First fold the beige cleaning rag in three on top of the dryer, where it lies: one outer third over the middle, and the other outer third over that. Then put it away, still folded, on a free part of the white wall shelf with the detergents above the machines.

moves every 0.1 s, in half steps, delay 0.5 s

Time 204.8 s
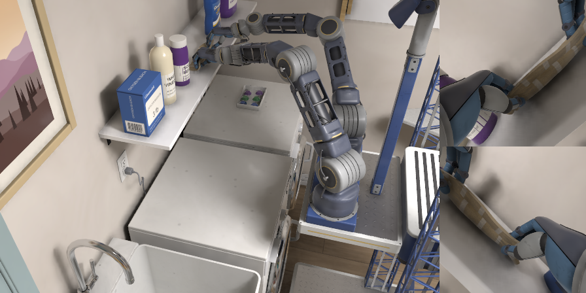C539 R494717686445584495417446513001t511531605i519545606m503544606r490542603e612685648 L483717650455583532580554472001t515468605i518454606m503454605r490460602e565668559

R507496493t500493501i500508500m500506501 L509496496t499507500i500493499m500495500
R508494494t500492500i500509500m500508500r500509500 L509494496t499508500i500492500m500493500r500491500
R511494495t500495500m500505500 L511494495
R513494494t500493500i500506500m500507500r500507500 L513494494t500507500i500494500m500493500r500493500
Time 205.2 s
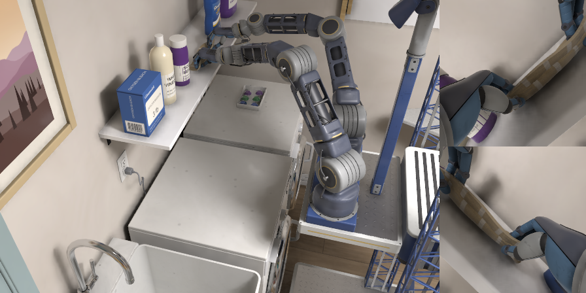C539 R495717686445584495417446513005t512530604i518548605m504549605r489549603e613684648 L484717649455584532580554472007t514470604i518451606m503450605r489451602e566668559

R513494494501500497500 L513496494499500496500i500496500
R514494493499500496500 L516496495t500503500
R518494491499500496500 L517492493499500496500
R522492490499500496500 L522490493499500496500
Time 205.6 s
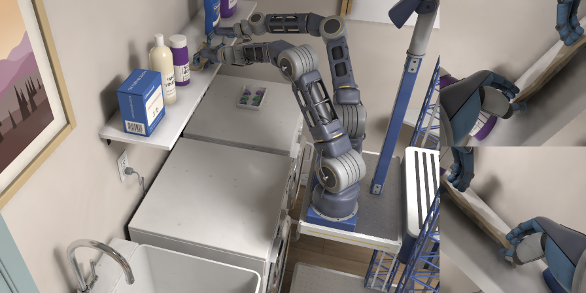C539 R497717685445584495417446513023t512522604i518557605m504557605r489558602e615684648 L486717649455583532580554472023t513478604i517443605m503443605r489443602e567667558

R525490491498500494500 L524490489499500496500
R525480491498500494500 L527482490498500494500
R527470490497500492500 L527470490496500491500
R523462492497500488500e495472474 L522462490495500489500
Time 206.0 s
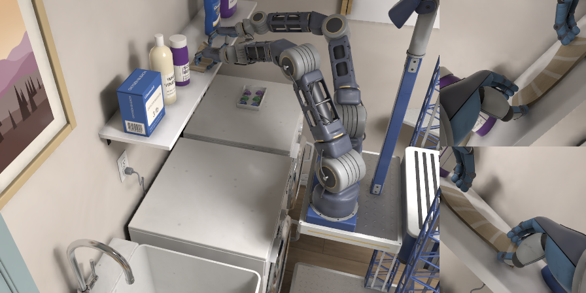C539 R500716684448585495415449513032t512517605i518561605m504562605r489562602e617681646 L489716648457585531581551472032t512483604i518439605m503438605r489438602e568665557

R517458493495498484500e482472473 L516456492496500486500
R508456494493500483500 L508456494495500482500
R505460497496500483500 L505462497495500482500
R502476496498500489500 L503478498
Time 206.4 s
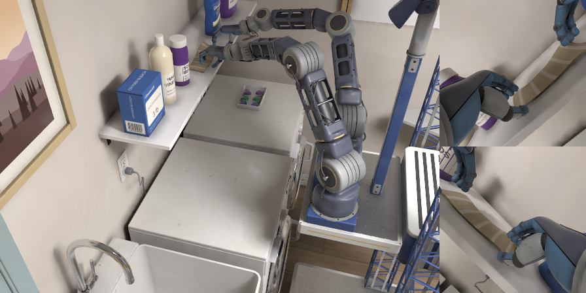C539 R505713683452587494413453514032t512517605i518561605m504562605r489562602e619676642 L494713647462587530584546471032t512483604i518439605m503438605r489438602e570662553

R503490498
L503496498500500500500
hold
L501498497
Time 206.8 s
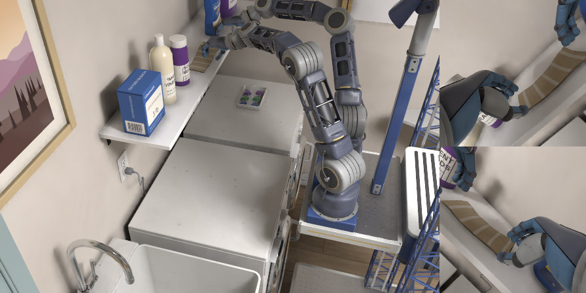C539 R508704682464593490407466516032t512517605i518561605m504562605r489562602e614670636 L497704646474593526589534470032t512483604i518439605m503438605r489438602e567661550

R503496498 L503498498
R513488494 L513490494
R525480491 L527480490
R543476489501500502500 L541474482501500502500
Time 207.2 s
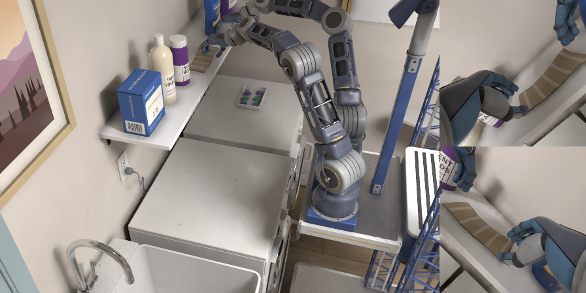C539 R508703682465593490407466516032t512517605i518561605m504562605r489562602e613669635 L497703646474593526589533470032t512483604i518439605m503438605r489438602e567661550

R557474489501500504500 L554474476501500504500
R571478487502500506500 L563478468502500506500
R578482487503500508500 L570482464503500508500
R579486489504500509500 L571486463503500508500
R575492491504498509500 L568492462503500508500
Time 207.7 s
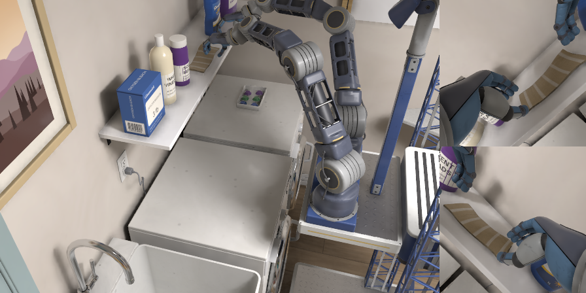C539 R513700681464593490407466516032t512517605i518561605m504562605r489562602e617667633 L502700644474593526589534470032t512483604i518439605m503438605r489438602e570659547

R565496493502498506500 L556496465502500506500
R552496495501500504500 L545496473501500504500
R534496494 L531498482
R521498496 L519498490
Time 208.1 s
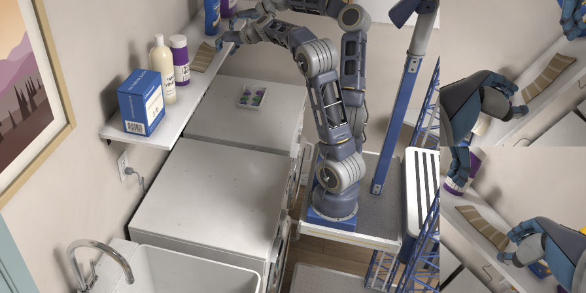C539 R527697679460591491409461515032t512517605i518561605m504562605r489562602e632663627 L514696638469591528587539470032t512483604i518439605m503438605r489438602e581652538

R511500498 L510498493
L505498497
R503498498
hold
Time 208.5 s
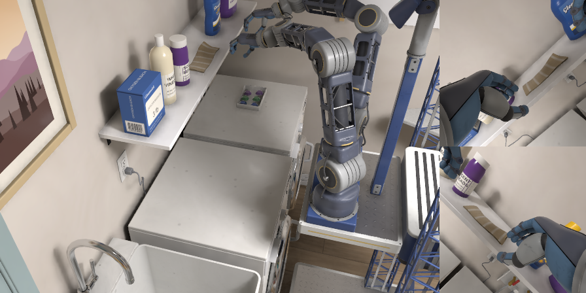C539 R540696678455589493411457515032t512517605i518561605m504562605r489562602e642663624 L526696632465589529585543471032t512483604i518439605m503438605r489438602e587648532

hold
hold
R502496496
hold
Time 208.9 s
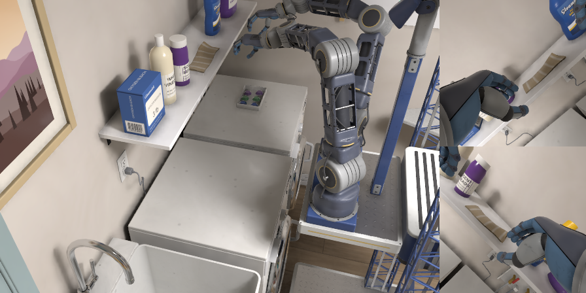C539 R541696678455589493411457515032t512517605i518561605m504562605r489562602e643663623 L527696631465589529586543470032t512483604i518439605m503438605r489438602e587648531

hold
hold
hold
hold
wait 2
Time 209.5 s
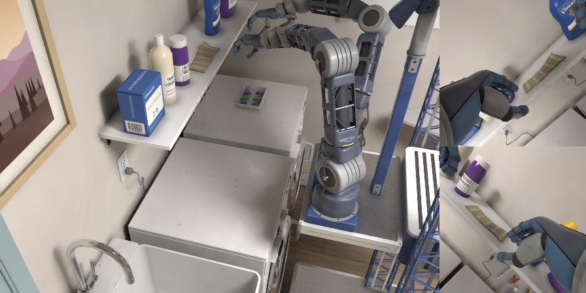C539 R541696678455589493411457515032t512517605i518561605m504562605r489562602e643663623 L527696631465589529586543470032t512483604i518439605m503438605r489438602e587648531

hold
hold
hold
hold
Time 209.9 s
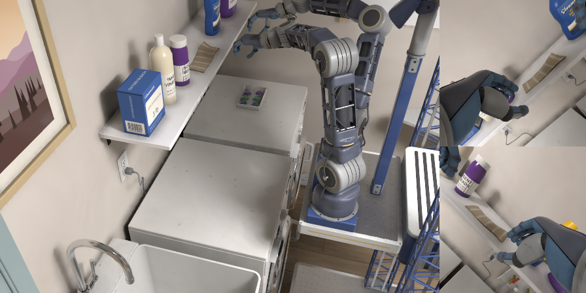C539 R541696678455589493411457515032t512517605i518561605m504562605r489562602e643663623 L527696631465589529586543470032t512483604i518439605m503438605r489438602e587648531

hold
